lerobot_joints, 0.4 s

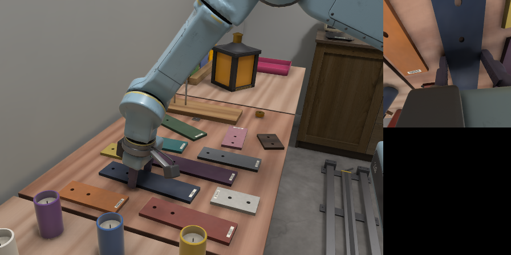R joints -13 62 -2 84 -10 29 11, 670 118 14, 17 -1 -99, -7 -100 0, 56. Torso joints 541. Base. Camera 359 673 459, 28 -85 -44, -94 -34 5
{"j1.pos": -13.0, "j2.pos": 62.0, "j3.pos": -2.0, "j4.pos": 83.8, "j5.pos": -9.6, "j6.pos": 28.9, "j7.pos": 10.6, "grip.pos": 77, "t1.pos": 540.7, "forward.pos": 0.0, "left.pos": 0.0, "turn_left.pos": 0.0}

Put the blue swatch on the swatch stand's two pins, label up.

{"j1.pos": -13.0, "j2.pos": 62.1, "j3.pos": -2.0, "j4.pos": 83.8, "j5.pos": -9.5, "j6.pos": 28.8, "j7.pos": 10.6, "grip.pos": 70, "t1.pos": 540.6, "forward.pos": 0.0, "left.pos": 0.0, "turn_left.pos": 0.0}
